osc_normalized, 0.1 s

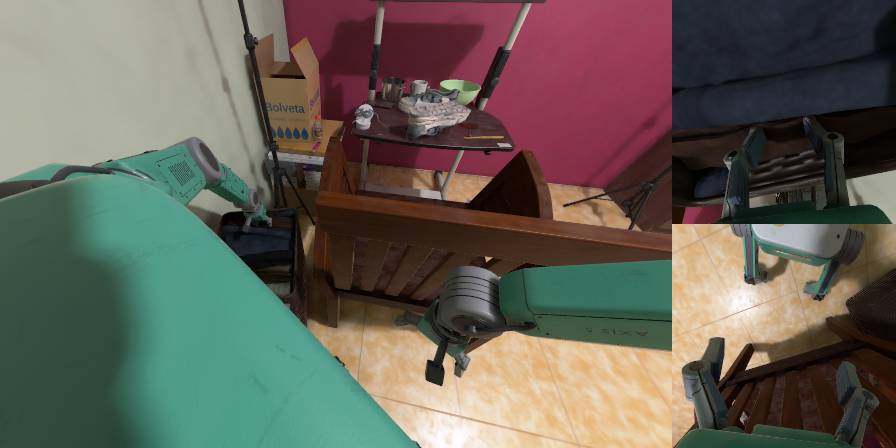R 328 10 643, 0 0 -100, 0 100 0, 116. L 382 778 408, 22 19 -96, -65 76 0, 49. Base. Head 43 47. Camera 100 58 1164, 50 46 -74, 68 -73 0

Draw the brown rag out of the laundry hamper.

[-0.001, -0.002, 0.000, 0.000, 0.000, 0.000, -1.00, -0.004, -0.003, 0.036, 0.000, 0.000, 0.000, 0.16, 0.000, 0.000, 0.000, 0.000, 0.000]
